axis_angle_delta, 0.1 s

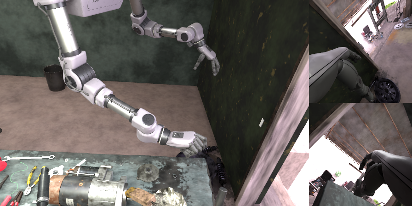R 582 -112 83, 70 13 -70, 67 23 71, 16, tips 15 24 109, 23 66 110, 5 44 74, -11 40 66, -27 38 60. L 429 404 187, 0 0 -100, -100 0 0, 96, tips 15 12 123, 26 -105 124, 5 -106 125, -16 -106 122, -40 -102 103. Base. Camera 670 -751 706, -35 76 -55, 88 46 7

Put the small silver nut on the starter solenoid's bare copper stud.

right position: -0.7 -1.1 1.3; rotation: -0.34 -0.22 0.92 9.3; gripper: 1.4; thumb: 0.0 0.1 0.0; index: -0.1 0.0 0.0; middle: 0.0 0.0 0.0; ring: 0.0 0.0 0.0; little: 0.0 0.0 0.0
left position: 0.0 0.0 0.0
base: 0.0 0.0 0.0
